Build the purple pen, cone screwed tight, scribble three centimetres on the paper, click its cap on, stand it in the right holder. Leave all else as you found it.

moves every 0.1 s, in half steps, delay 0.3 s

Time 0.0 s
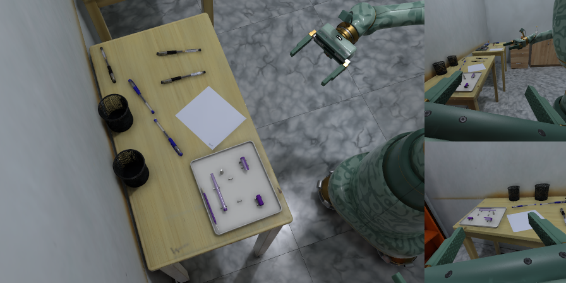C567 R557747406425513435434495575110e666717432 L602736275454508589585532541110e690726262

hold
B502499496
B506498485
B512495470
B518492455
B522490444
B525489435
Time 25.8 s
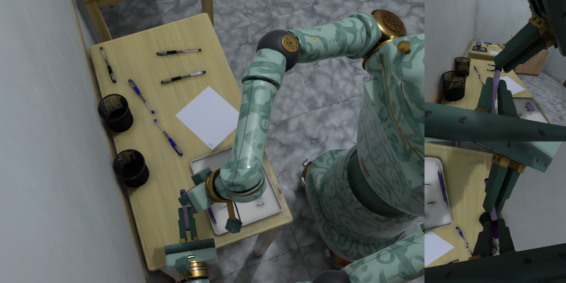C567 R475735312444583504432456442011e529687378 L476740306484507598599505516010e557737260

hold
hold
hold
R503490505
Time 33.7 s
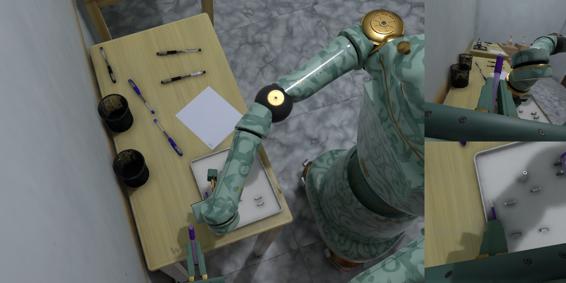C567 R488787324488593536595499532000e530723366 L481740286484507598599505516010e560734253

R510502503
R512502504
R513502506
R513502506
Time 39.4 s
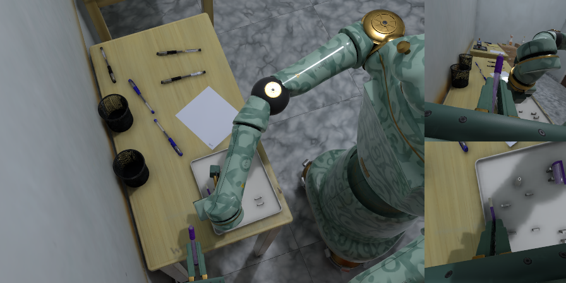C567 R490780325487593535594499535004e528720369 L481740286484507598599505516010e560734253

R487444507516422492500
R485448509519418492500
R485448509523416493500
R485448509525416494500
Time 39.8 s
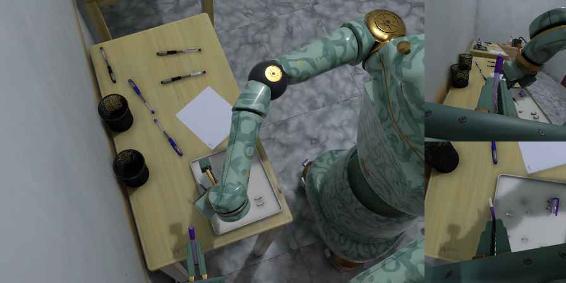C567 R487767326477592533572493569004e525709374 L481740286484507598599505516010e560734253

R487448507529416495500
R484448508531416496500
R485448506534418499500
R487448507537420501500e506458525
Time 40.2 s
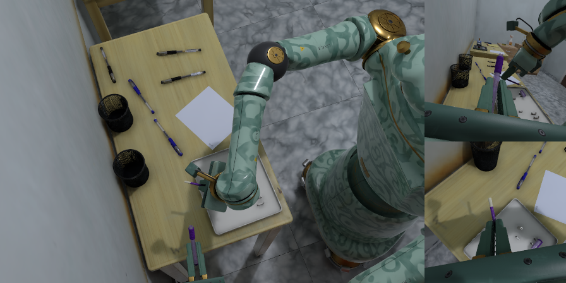C567 R484756327462588528518478596004e525699380 L481740286484507598599505516010e560734253

R487448507542420502500e507460526
R485448509544422502500e510460526
R485448509546424503500
R487446507549426506500 L502498501
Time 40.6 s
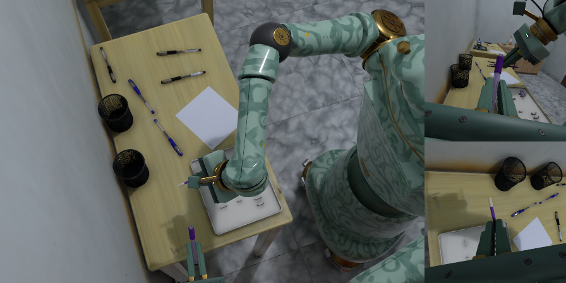C567 R481746329448583521462455581004e526689385 L481740286484507598599505516010e560734253

R488446506552428508500 L499498507
R487446507555430508500 L498498516
R487446507557432509500 L494498531
R487448507557434512500 L489498543
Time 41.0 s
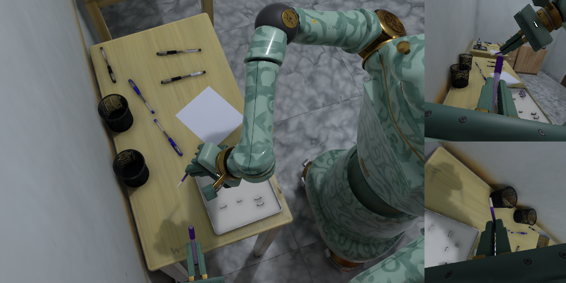C567 R477735330435575515431434530004e528680390 L481740286484507598599505516010e560734252

R488450506558438513500 L488498554
R490454500554444512500 L486498563
R495466491545456510500 L487498558
R498482483534468509500 L488498547
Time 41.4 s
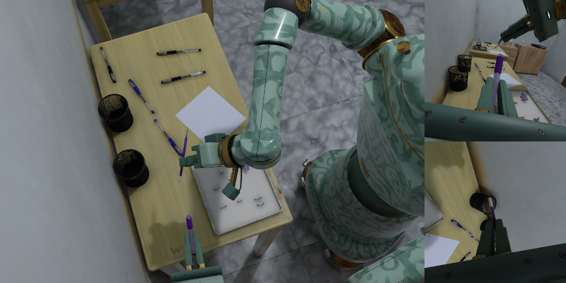C567 R474724332424565507437430467004e532672394 L480740293484507598599505516010e559735254

R503496477521480506500 L491500534
R503502477509490505500 L494500521
R505506481 L498498512
R503504487 L500498503
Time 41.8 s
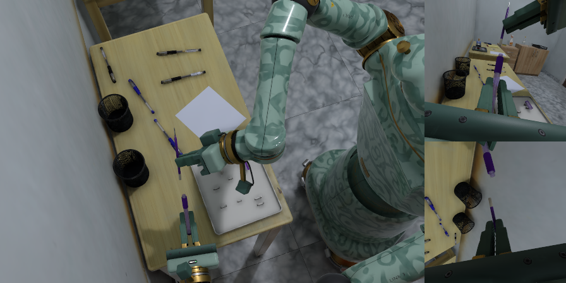C567 R473718329419558502456442431004e536667395 L477740304484507598599505516010e558737258

R502502494500500500500
hold
R503500500
hold
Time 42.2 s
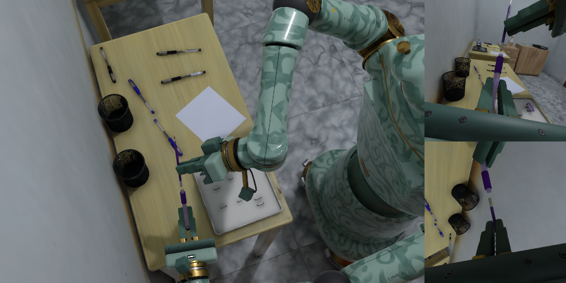C567 R473719326418557501459443429004e536667391 L476740306484507598599505516010e557737260

hold
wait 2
R501498498501500498500
R501498496
hold
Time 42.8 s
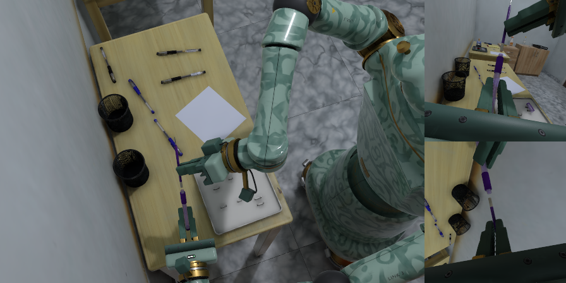C567 R473719325418557501459443429004e536667391 L476740306484507598599505516010e557737260

R501500498500498500500
hold
hold
hold
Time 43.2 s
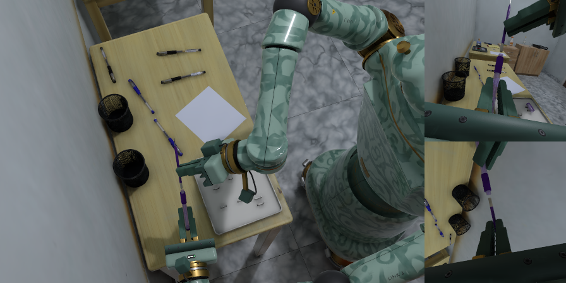C567 R473719325418558502459444429004e536668390 L476740306484507598599505516010e557737260

hold
R504498501497500500500
R503500500
R502500497
R502504497
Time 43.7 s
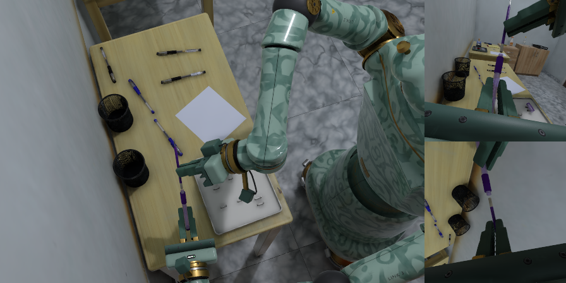C567 R473720325418558501459443428004e536668391 L476740306484507598599505516010e557737260

R502504497
R502504497
R502504494
R502506494
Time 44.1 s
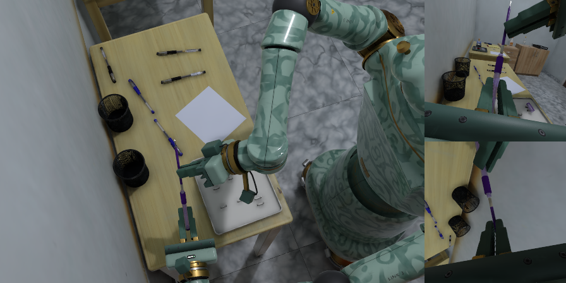C567 R474720324418558500459443429004e536668390 L476740306484507598599505516010e557737260

R502506494
R502504494
R502502497
hold
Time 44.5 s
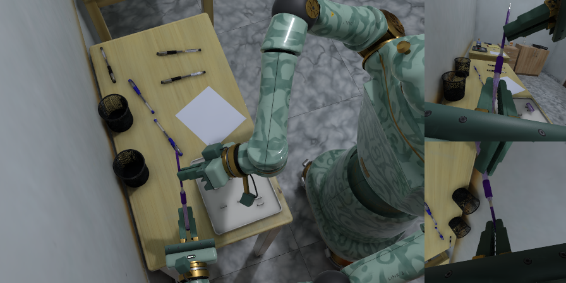C567 R474722323418558500459443429004e536669389 L476740306484507598599505516010e557737260

hold
hold
R502506494
R504514488
R505522481
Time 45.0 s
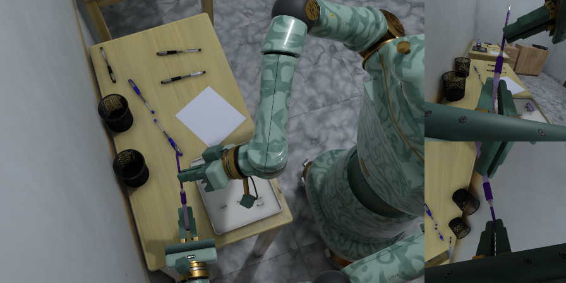C567 R474722322418558500459443429004e536669388 L476740306484507598599505516010e557737260

R504528475
R506524477
R504518482500500500522
hold
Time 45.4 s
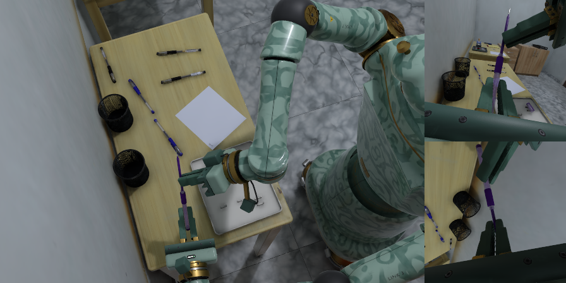C567 R474725320418558501459443429004e535671386 L476740306484507598599505516010e557737260

R501502498
hold
hold
hold
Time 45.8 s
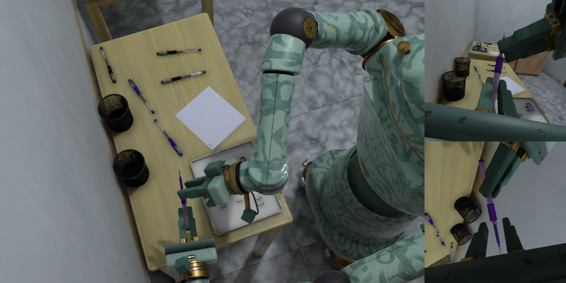C567 R474729316418558501459443429026e535674382 L476740306484507598599505516010e557737260

R508488506
R514478511
R522466520498502499500
R529466528497504495500
R534482537491508485500
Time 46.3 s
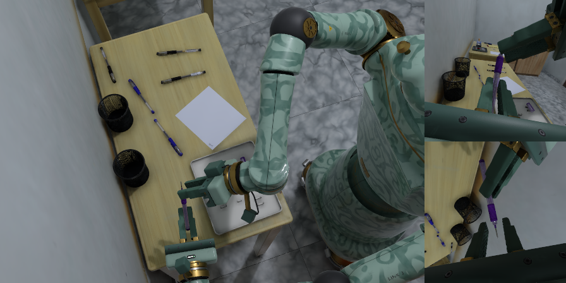C567 R475729317418558501459443429026e535673382 L476740306484507598599505516010e557737260

R536510544486514476500
R532550546480522464500
R530584546475528455500
R527606547474532449500
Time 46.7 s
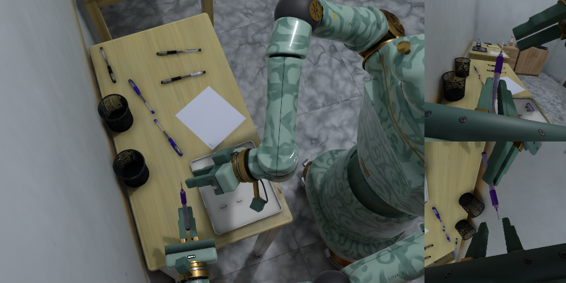C567 R481723322421561501455443432026e537668388 L476740306484507598599505516010e557737260

R528612548475536447500
R530612546480538448500
R528610545483540448497
R529610544487540449497
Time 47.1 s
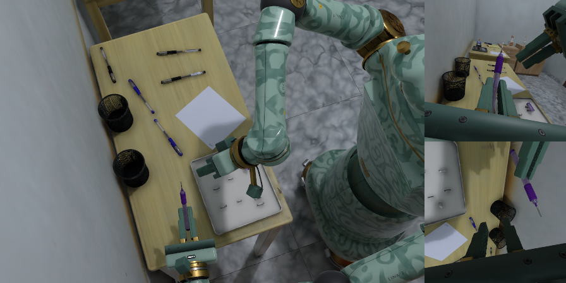C567 R487739331443582501428451452026e529675399 L476740306484507598599505516010e557737260

R527602540492536453500
R522588533494530462500
R517570524497524472500
R512548514498514483500
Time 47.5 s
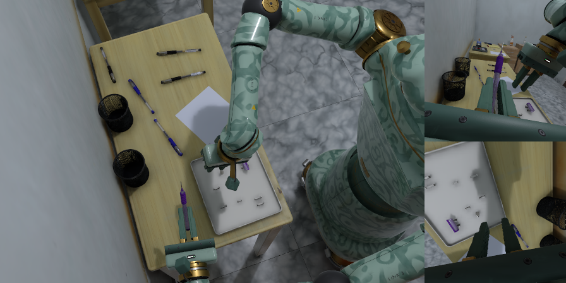C567 R493762341477597501404478482023e521691408 L476740306484507598599505516010e557737260

R507526508499506492500
R503510502
hold
hold
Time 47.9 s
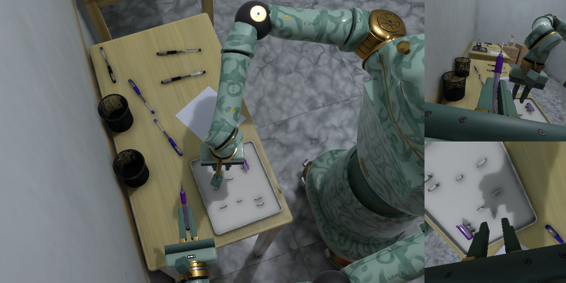C567 R497778346499600500400499499023e518703411 L476740306484507598599505516010e557737260

hold
hold
R501506498
R501514498
R501524498
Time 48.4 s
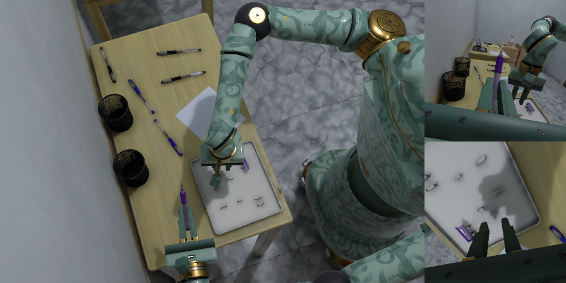C567 R497780346500600500400500500023e518704411 L476740306484507598599505516010e557737260

R501530498
R501530498
R500528500
R500520500
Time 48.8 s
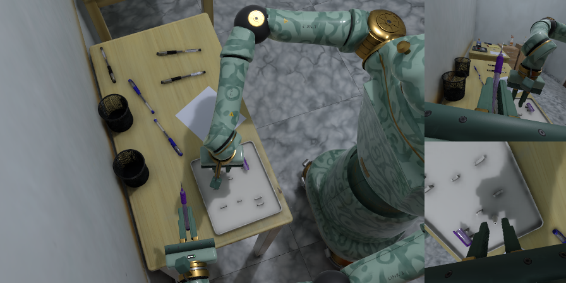C567 R497783346500600500400500500023e518706411 L476740306484507598599505516010e557737260

R500512500
hold
hold
R503500500500500500477
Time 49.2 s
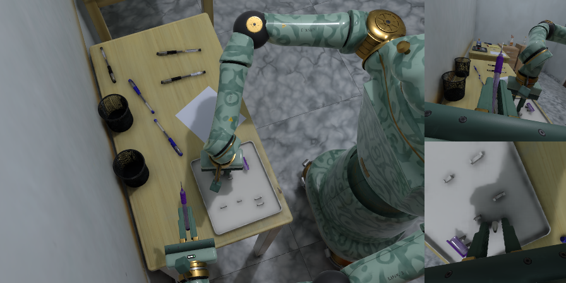C567 R497789346500600500400500500023e518709410 L476740306484507598599505516010e557737260

hold
hold
hold
hold
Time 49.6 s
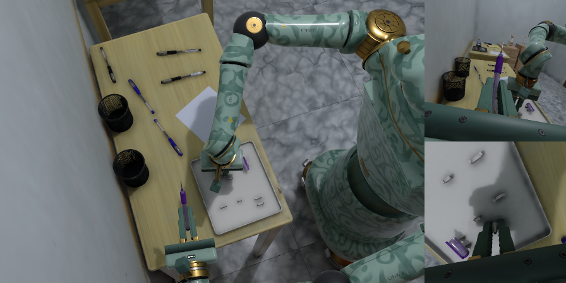C567 R497789346500600500400500500010e517710410 L476740306484507598599505516010e557737260

hold
R502488501
R500476500
R496458499497492500500
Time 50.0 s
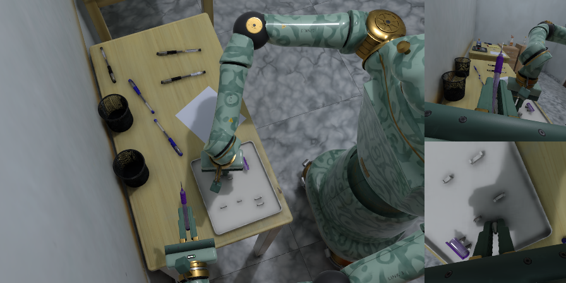C567 R497789346500600500400500500010e517710409 L476740306484507598599505516010e557737260

R491442495493484499500
R483422489486470502500
R474406482479456501500
R465398477472440503500
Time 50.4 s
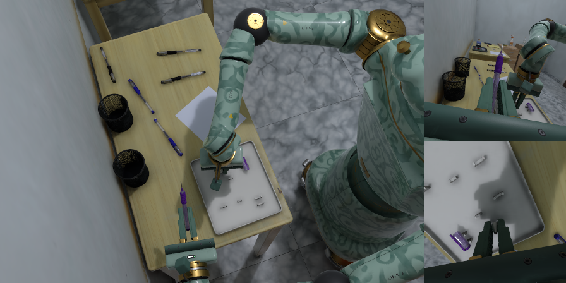C567 R496783345500600499400500496010e518707410 L476740306484507598599505516010e557737260

R461398472468430508500
R457396471464426513500
R458394469464426517500
R455392470461428523500
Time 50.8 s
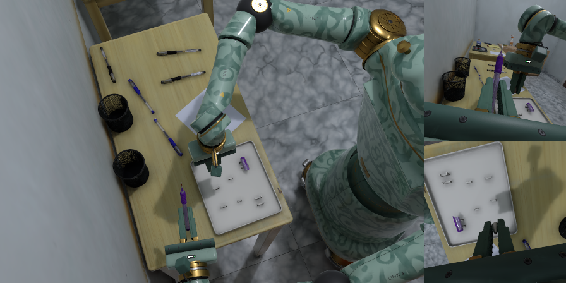C567 R490764341501598481408494462010e519701415 L476740306484507598599505516010e557737260

R455394470460430527500
R461400469462436529500
R465408467464442530500
R473430463470454528500
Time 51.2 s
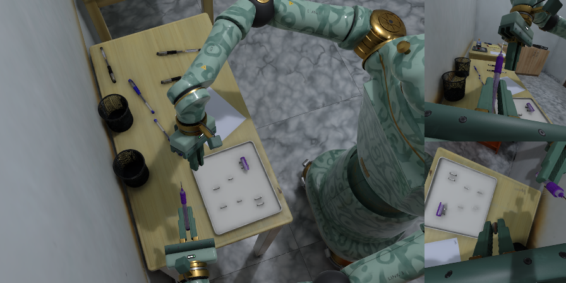C567 R480741335504590456441467427010e520698417 L476740306484507598599505516010e557737260

R483454461478466521500
R494480462487482513500
R502496466495492506500
R504504475
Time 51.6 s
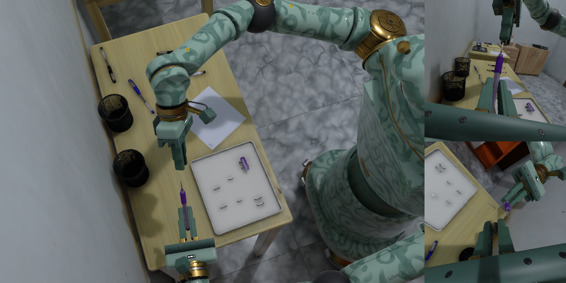C567 R473724328507578438480440423010e520697412 L476740306484507598599505516010e557737260

R504504485
R503502492
hold
hold
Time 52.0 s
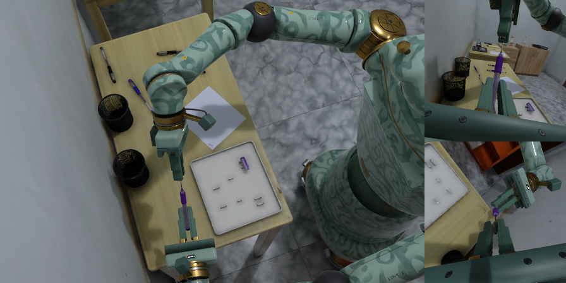C567 R473723322507576435487437424010e520697406 L476740306484507598599505516010e557737260

hold
R504500498496500502500
R505504497493500502500
R506508492
R504512488
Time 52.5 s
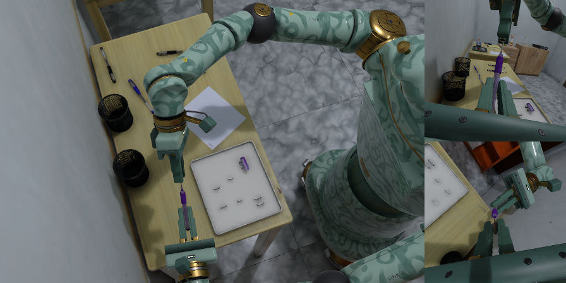C567 R473724321507576435487437424010e519697405 L476740306484507598599505516010e557737260

R504514485
R504514488
R503510492
R501504496
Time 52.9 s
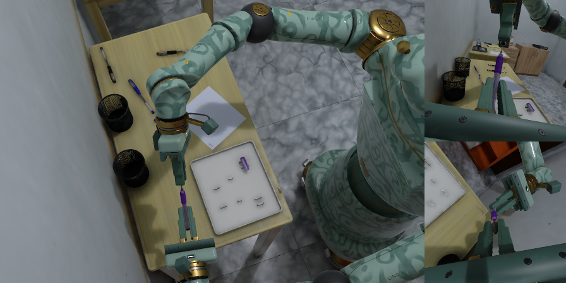C567 R473726320506574433488434426010e519699407 L476740306484507598599505516010e557737260

R501500498
hold
hold
R501502498
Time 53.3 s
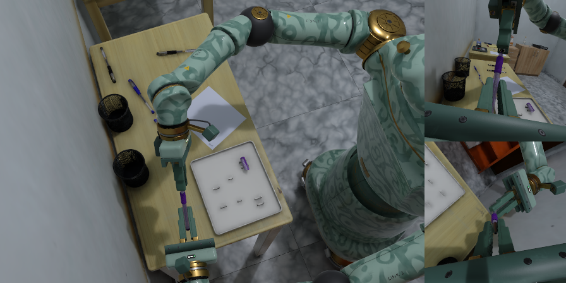C567 R474728318506574433488434426010e519701405 L476740306484507598599505516010e557737260

R502504497500502500500
R502504497
R501502498
R502502497
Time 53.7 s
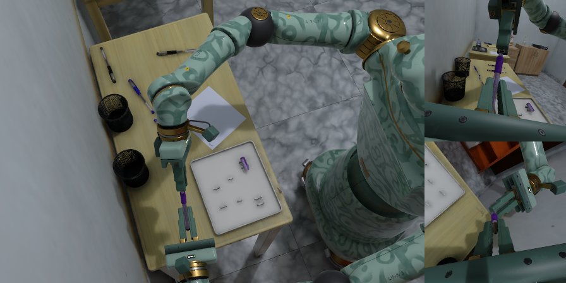C567 R474729318506574433487434426010e519701405 L476740306484507598599505516010e557737260

R502502497
R502502497
R501502498
R502504497
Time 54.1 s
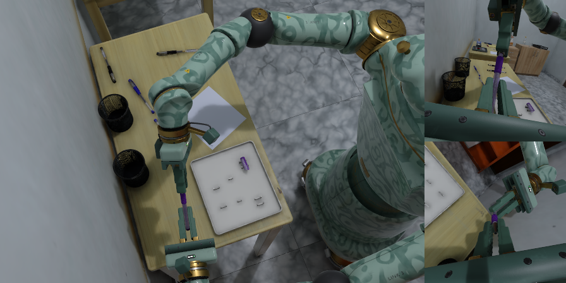C567 R474730317506574433487434426010e519701405 L476740306484507598599505516010e557737260

R502504497
hold
hold
R502498501
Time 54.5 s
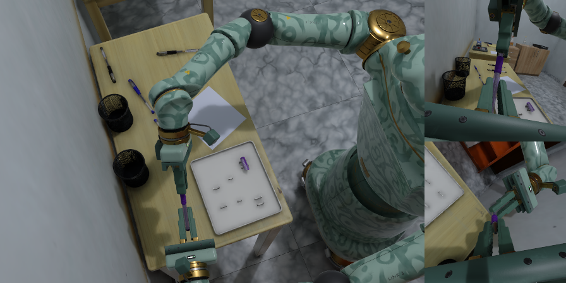C567 R474730316506574433487434426010e519702405 L476740306484507598599505516010e557737260

R502494504
R501492506
R499490507
hold
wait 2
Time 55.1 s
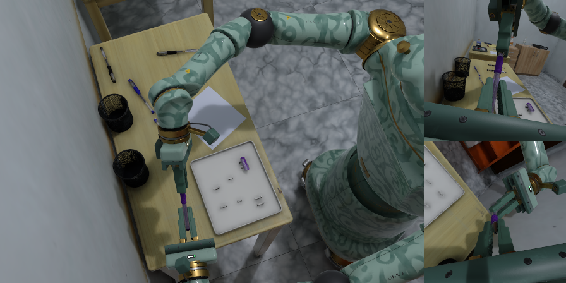C567 R474729317506574433487434426010e519701405 L476740306484507598599505516010e557737260

R503498500499500502500
R503500500497500500500
R502500501497500500500
R501500498
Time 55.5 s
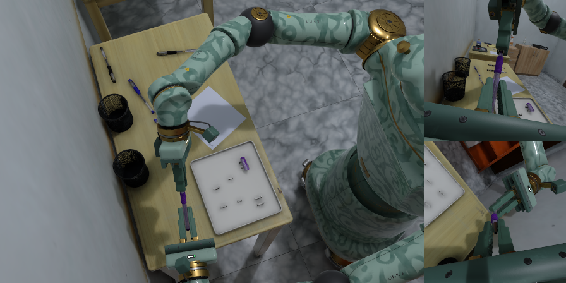C567 R474729318506574433487434426010e519701405 L476740306484507598599505516010e557737260

R502502497
hold
R501502498
R501502498
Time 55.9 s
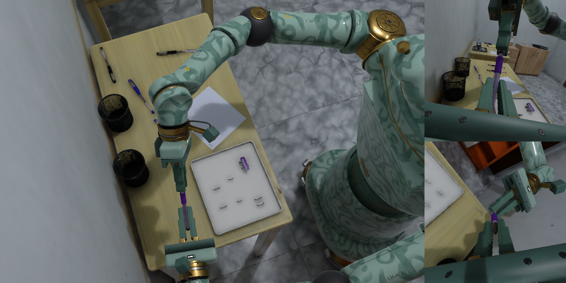C567 R474729317505573432487433427010e519702406 L476740306484507598599505516010e557737260

R502502497
R502502497
hold
hold
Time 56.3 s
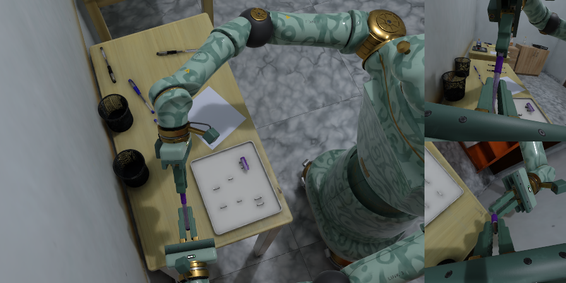C567 R474730317506573432487433427010e518702406 L476740306484507598599505516010e557737260

hold
hold
R502496501502538468500
R502496501505576435500
R502496501508594422500
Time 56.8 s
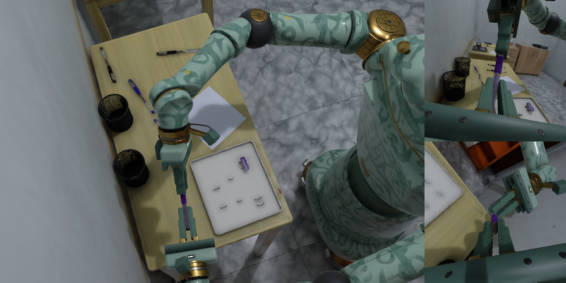C567 R474730316506574433487434426010e518702405 L476740306484507598599505516010e557737260

R502496501508594422500
R502496501506594421500
R500496500506594421500
R500496500508594422500
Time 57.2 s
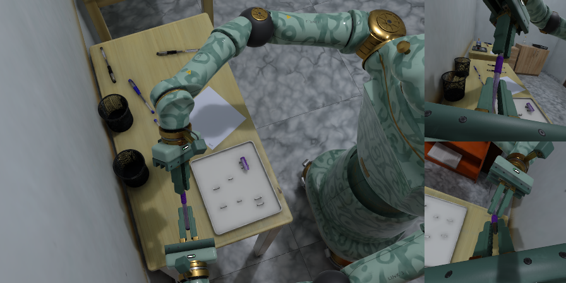C567 R474730316504575434428456446010e519701405 L476740306484507598599505516010e557737260

R500496500508596422500
R502498501508596422500
R502498501508596422500
R502498501508596419500
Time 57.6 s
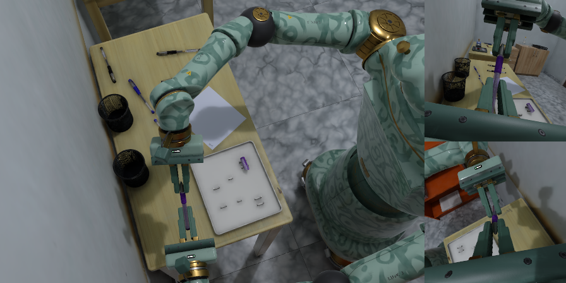C567 R474730316504576436401511507010e519700404 L476740306484506598599505516010e557737260

R500498500506594421500
R499498502509594421500
R500498503508594422500
R502498501508594422500
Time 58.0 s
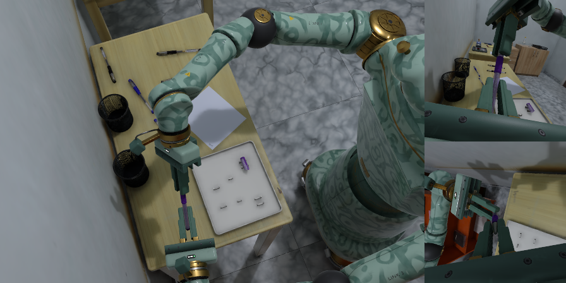C567 R473730316505577437449556565010e519698402 L476740306484507598599505516010e557737260

R500498503509594421500e505488494
R502498501509594421500
R502498501509596421500
R502498504509596421500
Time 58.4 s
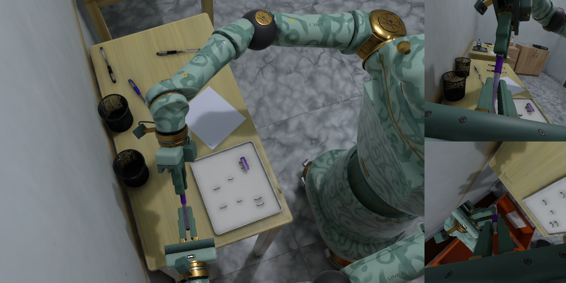C567 R473730316508577437534557574010e520698401 L476740306484507598599505516010e557737260

R502498504509594421500
R503498502508594422500
R503498502508594422500
R503498502508594422500
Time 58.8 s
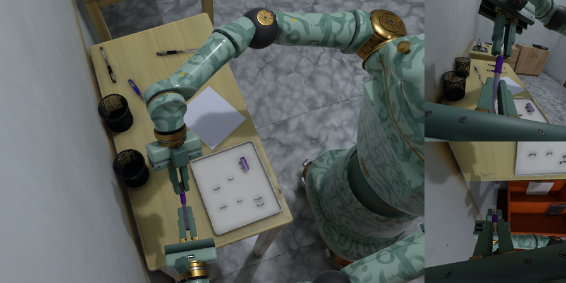C567 R473730316510576435595513529010e520696400 L476740306484507598599505516010e557737260

R503498502507588427500
R503498502504556453500
hold
hold
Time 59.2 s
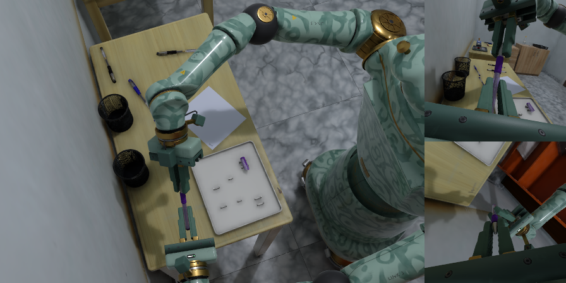C567 R473730316508574433584458464010e520695403 L476740306484507598599505516010e557737260

hold
R502498501500498500510
R502498501500498500509
hold
hold
